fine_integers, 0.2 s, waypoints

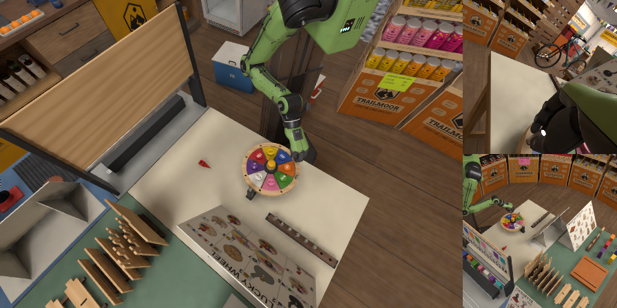R 330 -200 76, 13 -5 -99, 99 -2 13, 4, tips 15 38 124, 23 57 125, 6 58 125, -10 43 56. Base. Camera 630 -526 849, -46 9 -89, 31 95 -6
33036,-19959,7627,21497,21099,861,417,1525,3818,12387,2309,5655,12476,587,5816,12502,-976,4288,5589,0,0,0

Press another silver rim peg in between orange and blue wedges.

33035,-19974,7519,21498,21099,863,0,1567,4812,12068,2249,5262,12305,574,5222,12259,-978,4291,5581,1,-1,0
